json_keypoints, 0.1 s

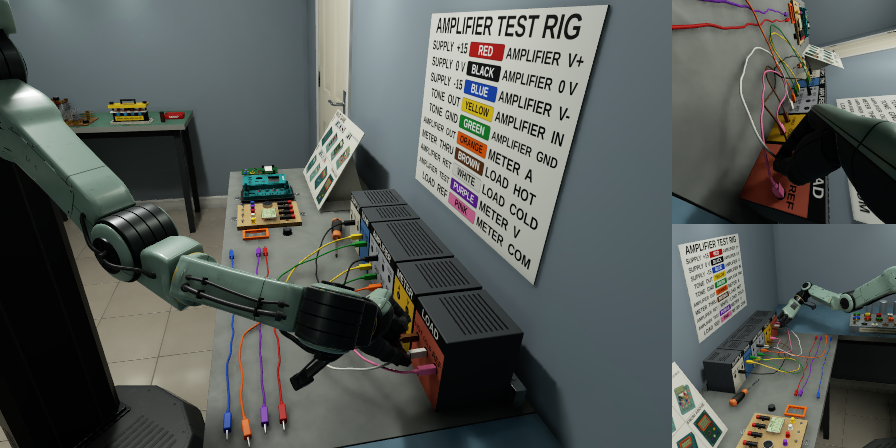R 790 174 84, 52 39 -75, -60 80 0, 0, tips 22 48 148, 23 60 150, 8 54 76, -14 51 68. Base. Camera 944 -334 576, -44 78 -44, 87 49 1
{"arm": {"points": [726.8, 126.6, 174.8, 795.8, 165.8, 84.3, 783.8, 181.8, 84.3], "thumb": [21.6, 48.4, 147.6], "index": [23.3, 60.4, 149.5], "middle": [8.0, 53.9, 75.8], "ring": [-13.6, 51.4, 67.6]}, "base": [0.0, 0.0, 0.000]}

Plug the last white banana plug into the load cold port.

{"arm": {"points": [726.5, 126.6, 173.5, 796.9, 166.3, 84.2, 784.9, 182.4, 84.2], "thumb": [21.6, 61.9, 140.6], "index": [25.3, 48.4, 142.0], "middle": [8.0, 52.9, 83.3], "ring": [-13.6, 50.3, 73.1]}, "base": [0.3, 0.0, 0.002]}
